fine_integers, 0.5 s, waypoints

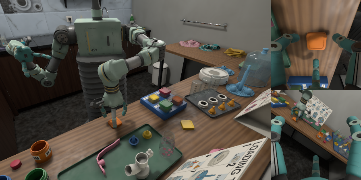R 261 -349 245, 80 60 -7, 60 -80 6, 142, tips 0 -82 147, 71 41 147, -71 41 147. L 555 21 43, 0 0 -100, -57 -82 0, 85, tips 0 50 147, 43 -25 147, -44 -25 147. Base. Camera 1102 -11 528, -83 20 -52, 23 97 1
26078,-34937,24465,-19261,-7031,-18321,14210,0,-8181,14668,7069,4080,14675,-7069,4080,14674,55509,2135,4266,-29975,9295,-10,8455,0,5045,14692,4308,-2504,14677,-4384,-2516,14669,0,0,0

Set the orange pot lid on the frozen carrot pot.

26073,-34938,24461,-19260,-7043,-18330,14210,0,-8180,14669,7068,4079,14675,-7068,4079,14675,55390,2103,1468,-29998,9454,53,8438,0,5054,14692,4316,-2526,14669,-4350,-2547,14671,25,11,-3
